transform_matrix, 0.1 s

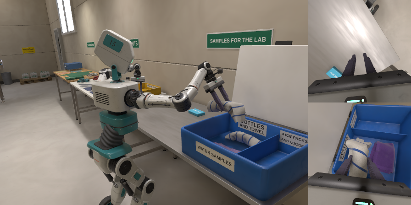R 384 -641 268, 13 -48 -87, -97 11 -21, 57. L 512 317 182, 0 0 -100, -74 68 0, 30. Base. Camera -794 -1277 687, 66 70 -28, 71 -70 -7
right matrix: -0.192 -0.973 0.129 0.384 -0.869 0.107 -0.484 -0.641 0.457 -0.205 -0.866 0.268; gripper: 0.057
left matrix: -0.678 -0.735 -0.002 0.512 -0.735 0.678 0.003 0.317 -0.001 0.004 -1.000 0.182; gripper: 0.030
base: 0.000 0.000 0.000

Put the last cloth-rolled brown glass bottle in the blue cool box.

right matrix: -0.262 -0.960 0.096 0.370 -0.848 0.182 -0.498 -0.674 0.461 -0.212 -0.862 0.253; gripper: 0.048
left matrix: -0.678 -0.735 -0.002 0.512 -0.735 0.678 0.004 0.317 -0.001 0.004 -1.000 0.182
